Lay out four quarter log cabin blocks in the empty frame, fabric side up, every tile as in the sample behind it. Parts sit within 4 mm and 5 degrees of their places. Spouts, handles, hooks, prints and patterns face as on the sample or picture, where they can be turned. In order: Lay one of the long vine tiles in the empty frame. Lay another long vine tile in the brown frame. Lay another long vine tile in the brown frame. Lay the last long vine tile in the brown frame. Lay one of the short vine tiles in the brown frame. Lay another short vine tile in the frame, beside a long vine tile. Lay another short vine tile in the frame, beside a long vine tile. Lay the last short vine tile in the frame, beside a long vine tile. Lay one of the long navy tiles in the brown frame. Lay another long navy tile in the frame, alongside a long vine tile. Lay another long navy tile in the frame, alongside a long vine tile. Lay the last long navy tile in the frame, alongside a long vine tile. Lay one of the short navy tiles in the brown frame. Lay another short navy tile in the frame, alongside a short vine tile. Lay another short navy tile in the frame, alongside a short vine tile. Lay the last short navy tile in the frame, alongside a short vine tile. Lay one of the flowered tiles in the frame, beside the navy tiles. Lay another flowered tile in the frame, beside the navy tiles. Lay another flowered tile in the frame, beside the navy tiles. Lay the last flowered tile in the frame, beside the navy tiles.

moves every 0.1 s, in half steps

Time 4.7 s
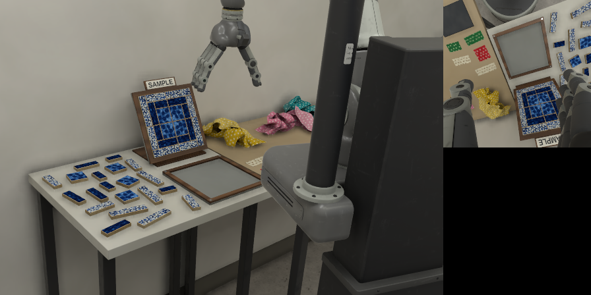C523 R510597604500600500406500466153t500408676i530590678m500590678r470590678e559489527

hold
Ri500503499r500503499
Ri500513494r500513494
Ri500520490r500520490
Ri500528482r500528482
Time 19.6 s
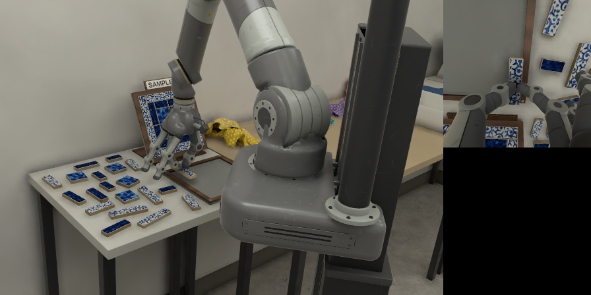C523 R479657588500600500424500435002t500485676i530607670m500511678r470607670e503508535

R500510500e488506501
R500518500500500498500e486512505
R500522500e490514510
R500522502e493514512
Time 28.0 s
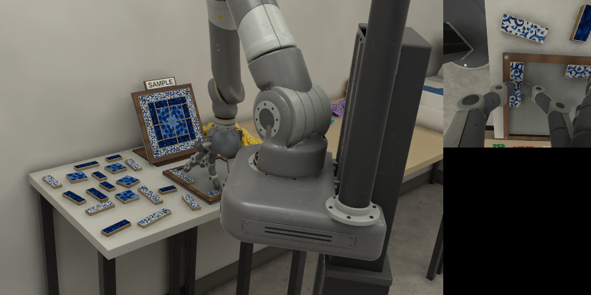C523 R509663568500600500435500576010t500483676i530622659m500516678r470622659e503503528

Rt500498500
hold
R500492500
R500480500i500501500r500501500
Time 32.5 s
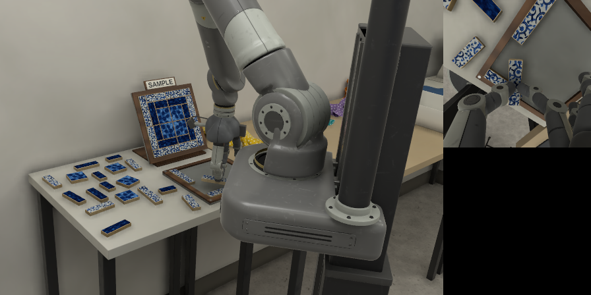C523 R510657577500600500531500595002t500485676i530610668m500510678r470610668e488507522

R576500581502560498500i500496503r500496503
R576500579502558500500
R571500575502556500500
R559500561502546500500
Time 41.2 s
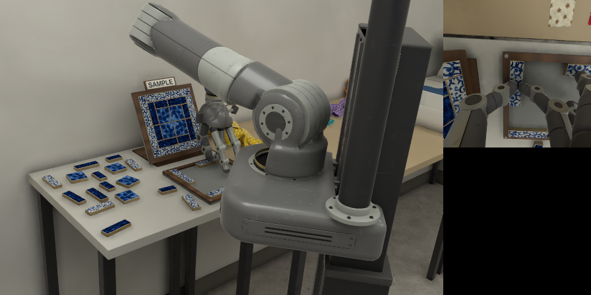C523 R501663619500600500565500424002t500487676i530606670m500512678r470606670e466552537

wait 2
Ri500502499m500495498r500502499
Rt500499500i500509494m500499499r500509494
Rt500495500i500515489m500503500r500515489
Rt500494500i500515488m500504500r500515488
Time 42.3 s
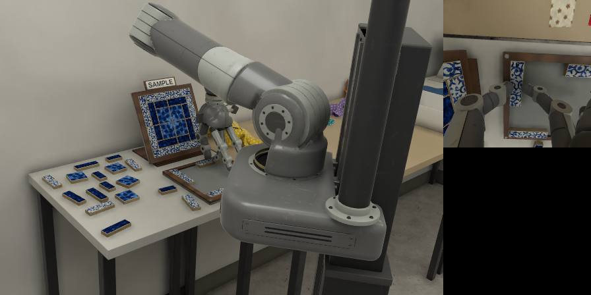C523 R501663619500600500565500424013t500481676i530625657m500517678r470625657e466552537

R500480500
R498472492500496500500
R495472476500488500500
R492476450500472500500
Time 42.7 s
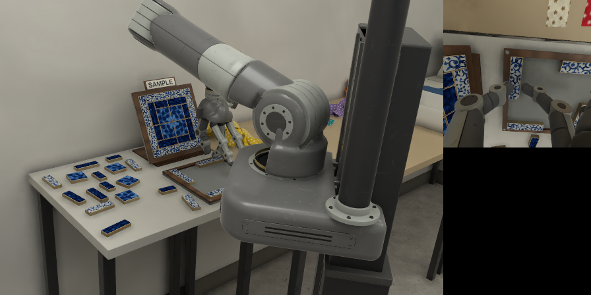C523 R501658617500600500568500427013t500481676i530625657m500517678r470625657e465547534

R487482423500454500500e482448445
R482490403500444498500e483440433
R479498393500438498500e491436430
R479500391498436500500e499436432
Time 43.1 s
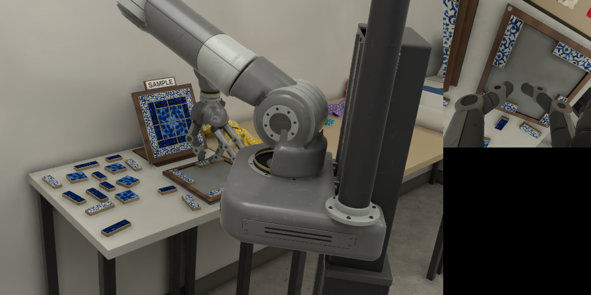C523 R497655596500600501592501461013t500481676i530625657m500517678r470625657e462534520

R481500393498438500500
R481500393498438498500
R479500393498438498500
R479500395498438500500
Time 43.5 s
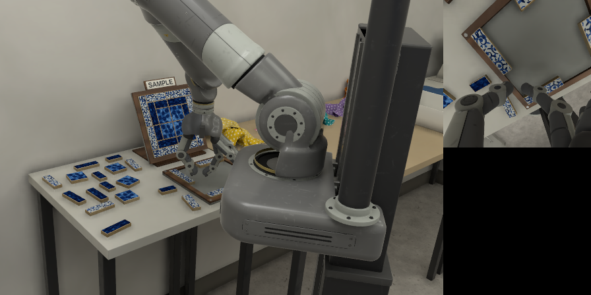C523 R493655575500600501600500502013t500481676i530625657m500517678r470625657e465519504

R482502401498442500500
R486504421498454500500
R490504446498470498500
R495504472498484498500
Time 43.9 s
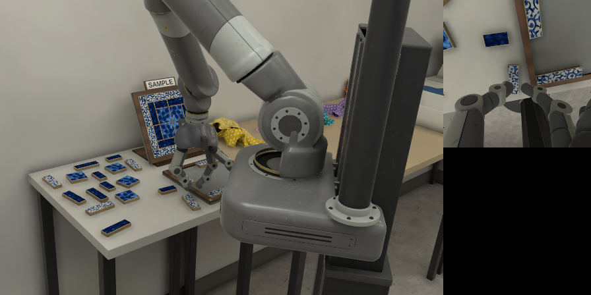C523 R489656554500600500590500543013t500481676i530625657m500517678r470625657e470510495

R498502490
hold
R500500502500500500500
hold
hold
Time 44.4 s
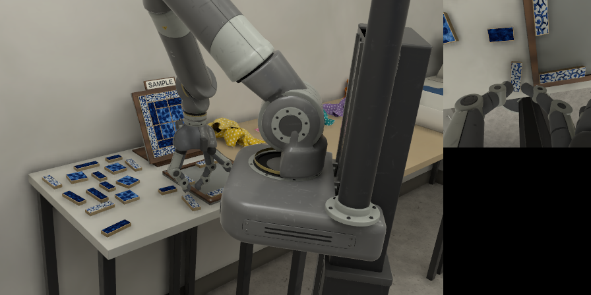C523 R489656553500600500589500546013t500481676i530625657m500517678r470625657e470510494

R500516500500500502500
R502532500500498502500
R502532500
R500526500
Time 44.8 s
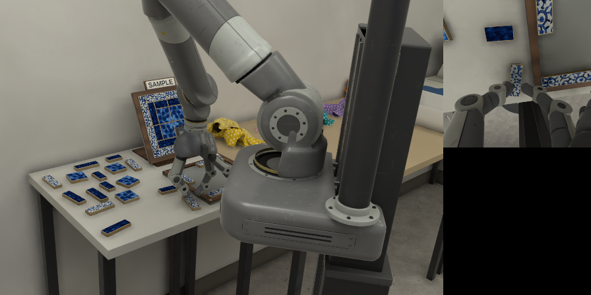C523 R489661553500600500589500547013t500481676i530625657m500517678r470625657e469513499

R500518500
R500512500
hold
hold
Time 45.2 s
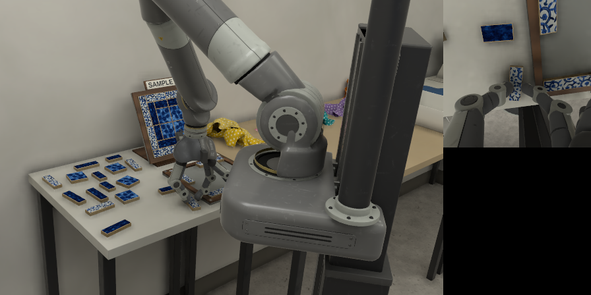C523 R489664553499600500589500547013t500481676i530625657m500517678r470625657e467515501

hold
Rt500504500m500495500
hold
Rt500504500m500495500
Rt500504500m500495500
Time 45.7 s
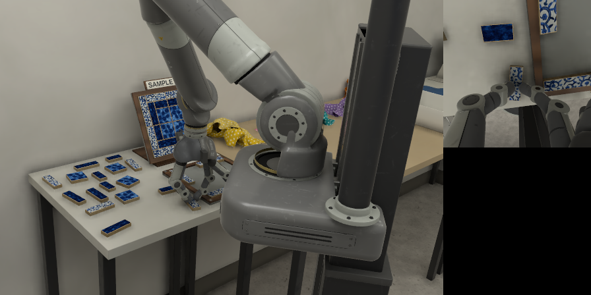C523 R489664553499600500589500546006t500484676i530625657m500513678r470625657e467515500

Rt500504500m500495500
Rt500504500m500495500
Rt500501500m500498499
R500502500t500503498i500496504m500494497r500496504
R500496500i500493506r500493506
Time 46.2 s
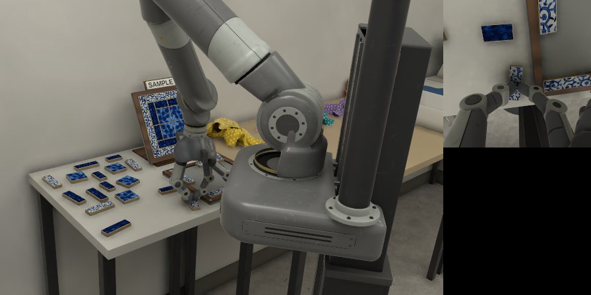C523 R489664553499600500589500546002t500486676i530624657m500511679r470624657e467515500

R500482500i500493506r500493506
R500472508500506500500i500492506r500492506
R499470520500516500500i500492506r500492506
R494478544500534500500i500492506r500492506
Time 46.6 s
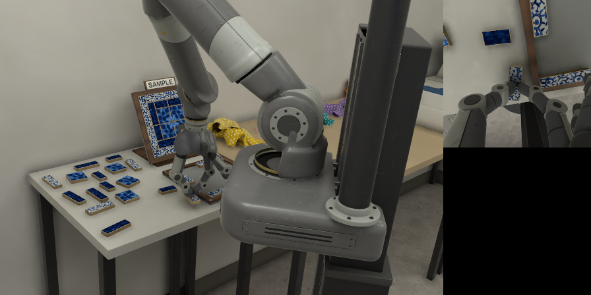C523 R489660554499600500590501543002t500485676i530616664m500511678r470616664e469512498

R491486572500556500500i500492505r500492505
R492492592500570500500
R490496601500576500500
R490498601500578500500
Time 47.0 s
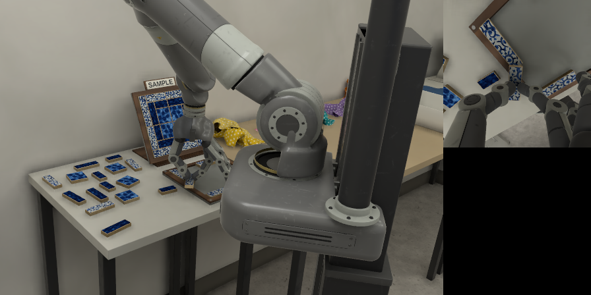C523 R487657574500600500600500492002t500485676i530607670m500511678r470607670e461524504

R490500601500578500500
R490502599500576500500
R490502593502572500500
R493500574502558500500
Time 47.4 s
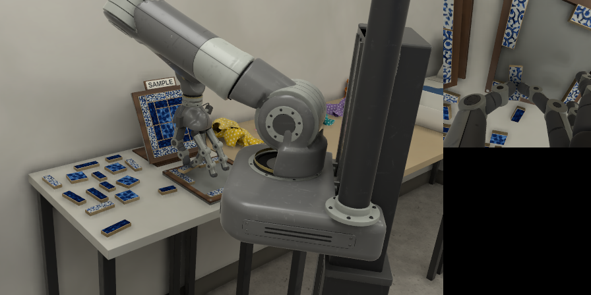C523 R485657596501600499578499437002t500485676i530607670m500511678r470607670e457540515

R494500548502538502500
R497500526502520502500
R500500510
hold
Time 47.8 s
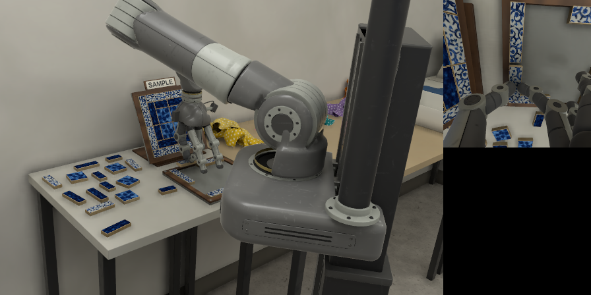C523 R484657603500600500565500424002t500485676i530607670m500511678r470607670e457545519

hold
R500506496502500500500
R500512496
R500516498
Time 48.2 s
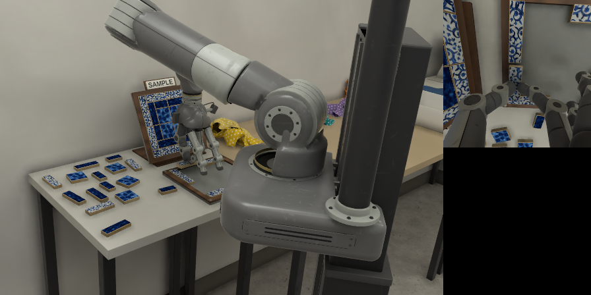C523 R484658603500600500565500424002t500485676i530607670m500511678r470607670e456545519

R502520500e494518502
R500518500
R498514500
R496508500
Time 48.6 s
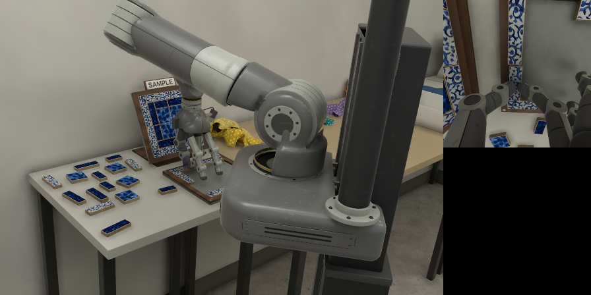C523 R484662603500600500565500424002t500485676i530607670m500511678r470607670e455549519

R494502502
hold
hold
R498500500
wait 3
Rt500503499i500501500m500495498r500501500
Rt500500499i500508495m500500499r500508495
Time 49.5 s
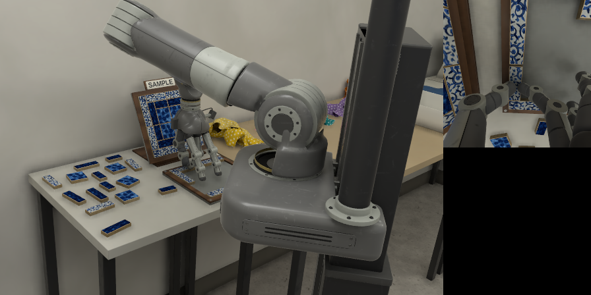C523 R484663603500600501565500424002t500486676i530607670m500511678r470607670e455549519

Rt500497500i500513491m500504499r500513491
Rt500495500i500515488m500506500r500515488
Ri500511491r500511491
hold
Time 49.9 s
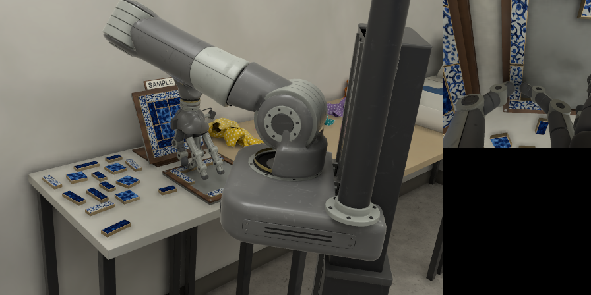C523 R483663603500600501565500424010t500482676i530622659m500516678r470622659e455549519

R502492500
R502480500
R498472496500494500500
R491472488500484500500
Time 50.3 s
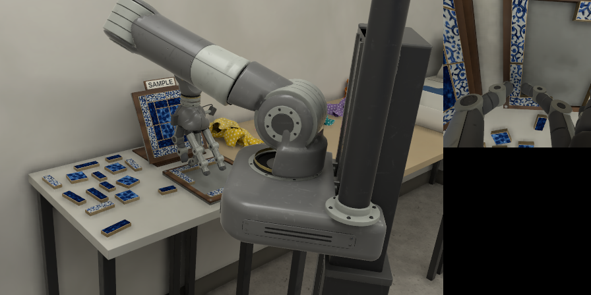C523 R483659603500600501566501425013t500481676i530624657m500517678r470624657e456546518

R479478475500466500500
R466484459500442500500
R456490450500428500500
R454496448500424500500
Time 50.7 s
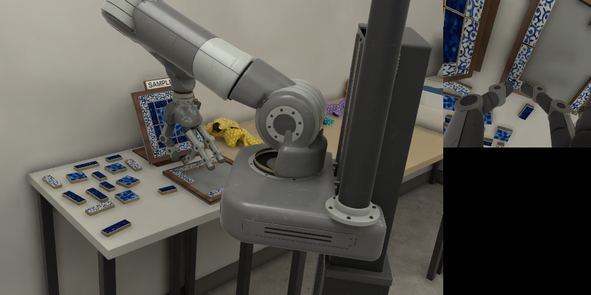C523 R476655595499600501590501457013t500481676i530624657m500517678r470624657e456537511

R454500446500422498500
R454500446498422498500
R454500446498422500500
R454500446500422500500
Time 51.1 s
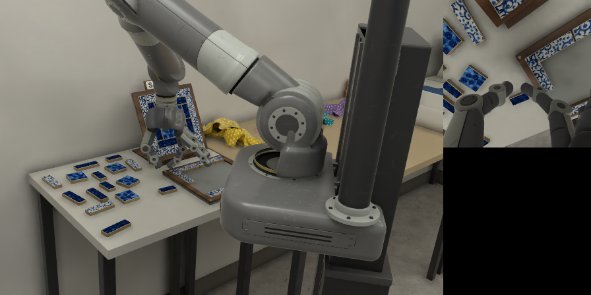C523 R467655584500600500600500509013t500481676i530624657m500517678r470624657e459527504

R454498446500422500500
R453498444498422500500e513470475
R454500446498422500500
R454502446498422500500
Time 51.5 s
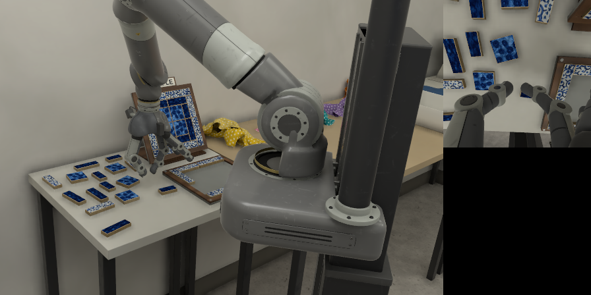C523 R455655570500600500570500571013t500481676i530624657m500517678r470624657e462520497

R454500446500422500500
R454498446500422500500
R454500446498422500500
R454500446498422500500
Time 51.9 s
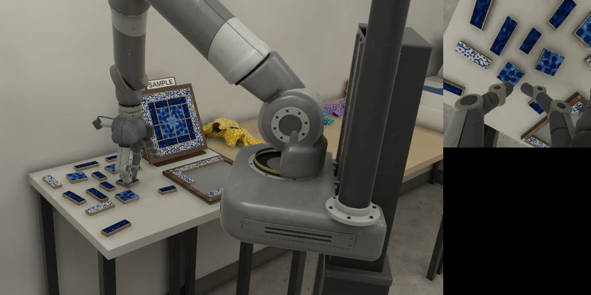C523 R445655558500600500516500599013t500481676i530624657m500517678r470624657e466514494

R454500446500422500500
R454500446500424500500
R456506448498424500500
R458516452498428500500
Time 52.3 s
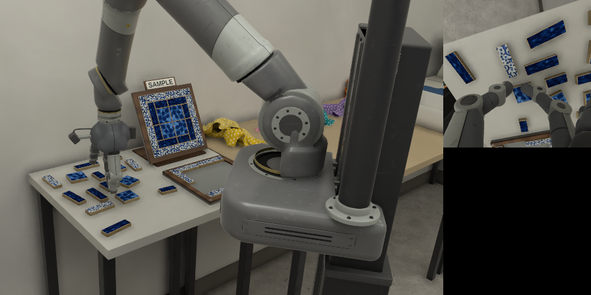C523 R435656546501600499456501590013t500481676i530624657m500517678r470624657e468511492

R466526459500442500500
R479532471500462500500
R487532487500480502500
R496524496
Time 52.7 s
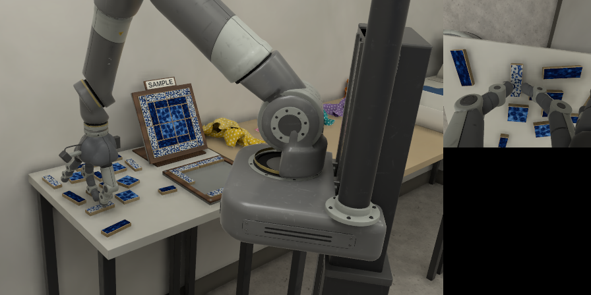C523 R429662540501600500429500571013t500481676i530624657m500517678r470624657e465514493

R500516500e492510500
hold
R500500500
hold
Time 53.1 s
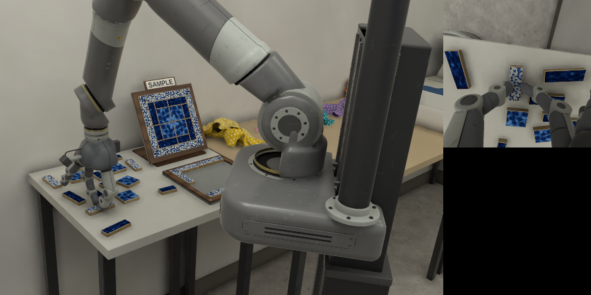C523 R429664539500600500429500571013t500481676i530624657m500517678r470624657e464516493

hold
Rt500504500m500495500
hold
Rt500504500m500495500
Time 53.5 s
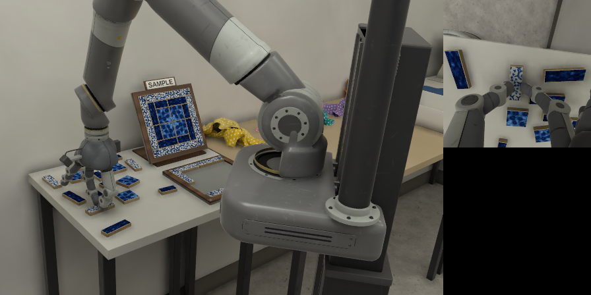C523 R429664539500600500429500571010t500482676i530624657m500515678r470624657e464516493

Rt500504500m500494500
Rt500504500m500495500
Rt500504501m500495500
Rt500501499m500497498
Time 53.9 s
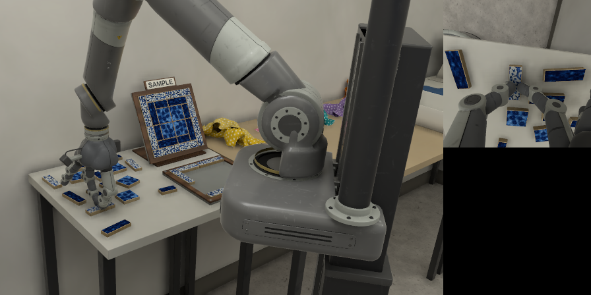C523 R429664540500600500430500571002t500485676i530624657m500510679r470624657e464516493

Rt500503498i500495505m500494497r500495505
R500496500i500493506r500493506
R500482500i500493506r500493506
R508472504500506500500i500493505r500493505
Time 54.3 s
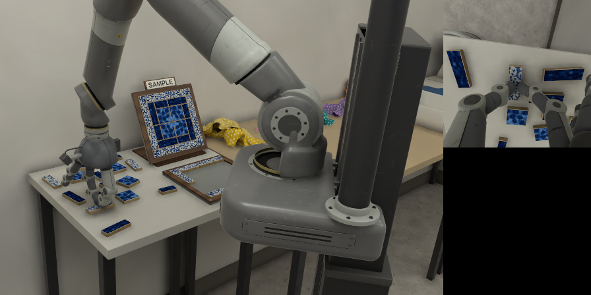C523 R429663539500600500429500571002t500485676i530618662m500510678r470618662e465514492

R523470511500516500500i500493505r500493505
R549476524500532500500i500493505r500493505
R580484539500554500500i500493505r500493505
R600492550500572500500
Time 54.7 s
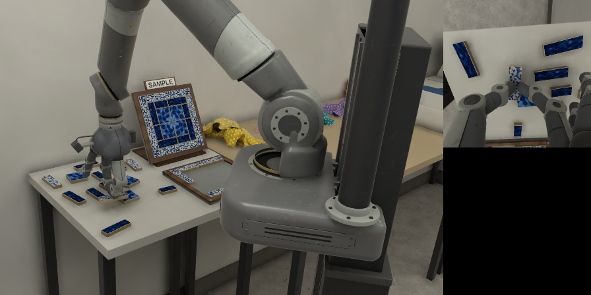C523 R437658543500600500444500583002t500485676i530612667m500510678r470612667e470510493

R606496553500576500500
R608500553500576498500
R608500553500578498500
R609500555500578500500
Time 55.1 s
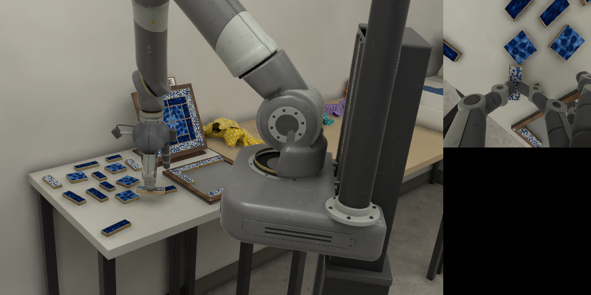C523 R464657557500600500509500600002t500485676i530608670m500510678r470608670e474508499

R609500555500576500500
R606500551500574498500e500514536
R600500550500572498500
R582502540502558498500
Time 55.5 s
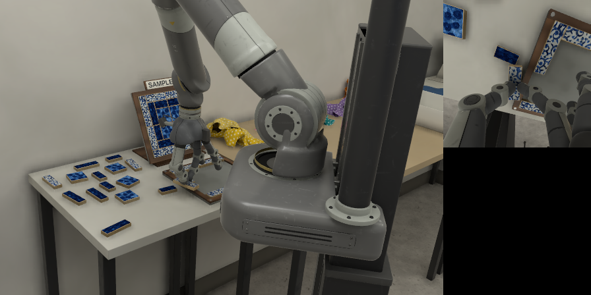C523 R488657568500600499563501578002t500485676i530608670m500510678r470608670e475510509

R553502526502538500500
R529500513500520500500
hold
hold
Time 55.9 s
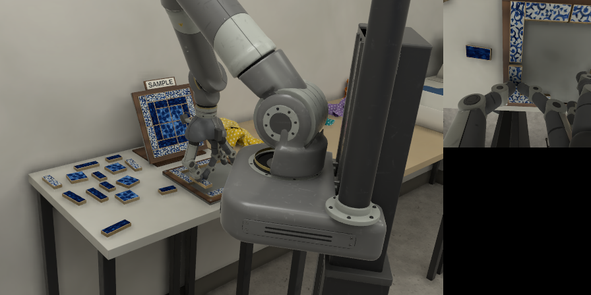C523 R495657572500600500576501565002t500485676i530608670m500510678r470608670e476512513

hold
R500500500
R500504502
R502508502502500498500
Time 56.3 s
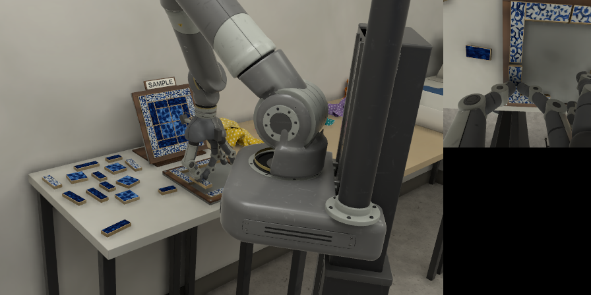C523 R495657572500600500576500565002t500485676i530608670m500510678r470608670e476512513

R502514502
R500520500
R500520500
R500516502
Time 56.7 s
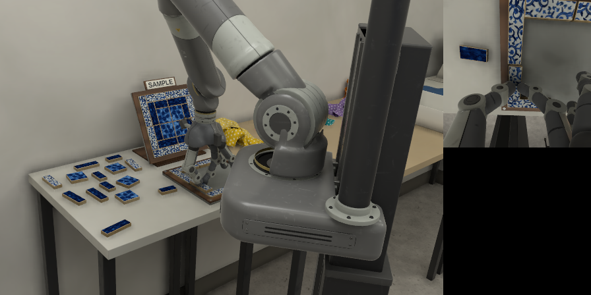C523 R496661573501600500576499565002t500485676i530608670m500510678r470608670e474514515

R500510498
R498504492
hold
R498500496
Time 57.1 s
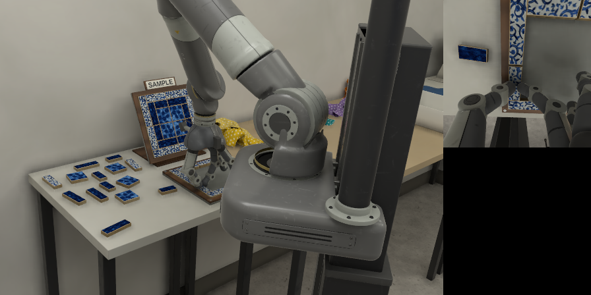C523 R495663572501600501576499565002t500485676i530608670m500510678r470608670e474515515

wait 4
Rt500502499i500501499m500495498r500500499
Rt500500499i500507495m500500499r500507495
Rt500497500i500514490m500505499r500515489
Rt500496500i500515488m500506499
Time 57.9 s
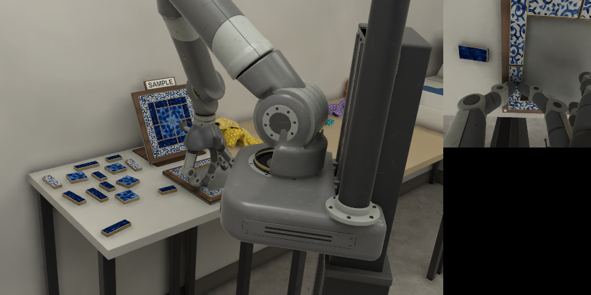C523 R495663572501600501576499565003t500485675i530614666m500511678r470614665e474515515

Rm500506500r500511491
Ri500504496
R502492500i500503497
R502480500i500503497r500501499
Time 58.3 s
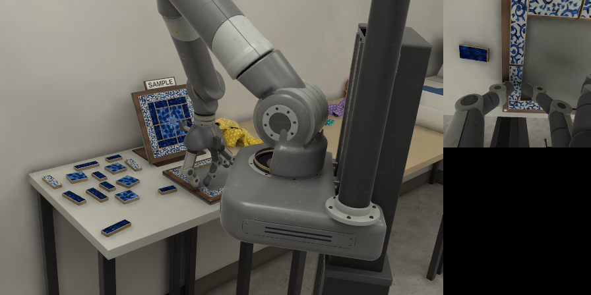C523 R495662572501600501576499565012t500481676i530620661m500517678r470624657e474514515

R490472500
R474472501i500503497
R446478500i500503497
R410484500i500503497
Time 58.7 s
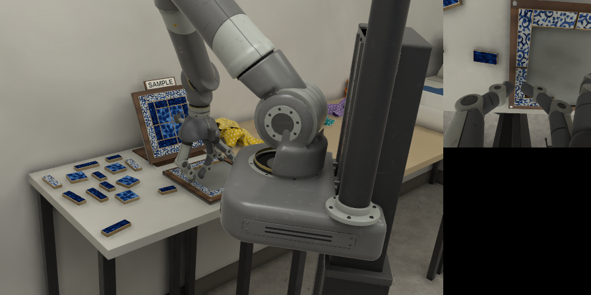C523 R491657572501600501576499565012t500481676i530618663m500517678r470625657e473512509

R384492499500498500500i500503497
R374498498
R374500500i500505496
R376500499500498502500
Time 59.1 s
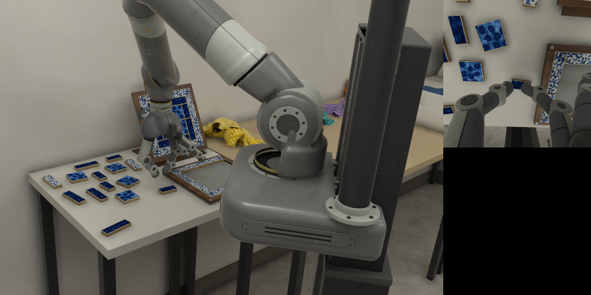C523 R462655571501600501576499565013t500481676i530616665m500517678r470625657e463519499

R374500500
R374500500500498502500i500505496e463546476
R374500498i500505495
R374500498500498502500i500504496
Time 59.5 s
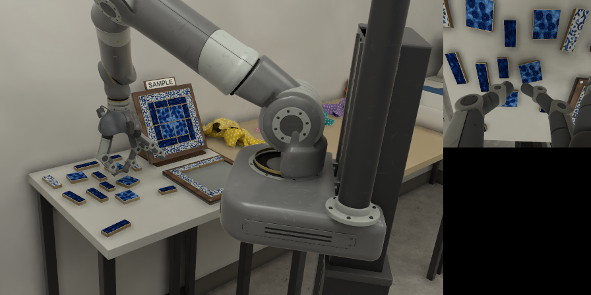C523 R433655571501600500575499566013t500481676i530622659m500517678r470625657e455529493

R376500501500498502500
R376502501500496502500
R378502499
R384502499
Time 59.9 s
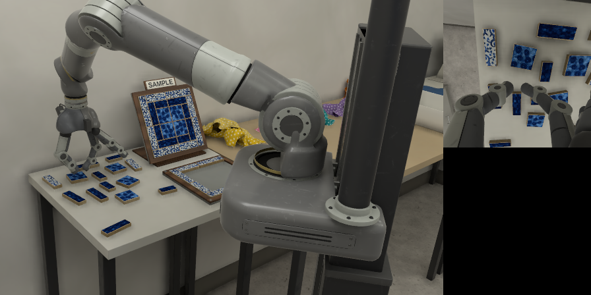C523 R406655571501600500573499568013t500481676i530625657m500517678r470625657e449542494

R406504500
R438506501
R468504501
R490500500500498502500
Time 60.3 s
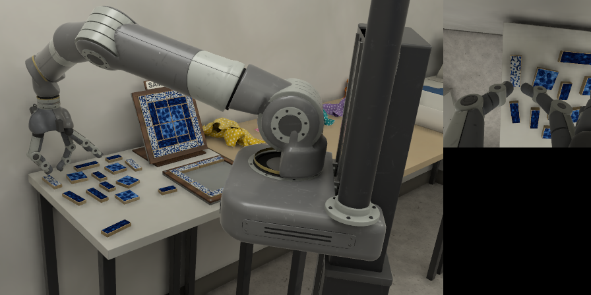C523 R391656571501600500573499568013t500481676i530625657m500517678r470625657e446551498

hold
R500498502500500502500
hold
R502508502
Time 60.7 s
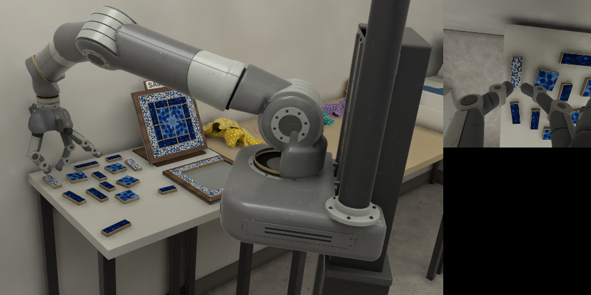C523 R390656571500600500573500568013t500481676i530625657m500517678r470625657e447551498

R502522502500500502500
R500530502
R500530502
R502524500500498500500
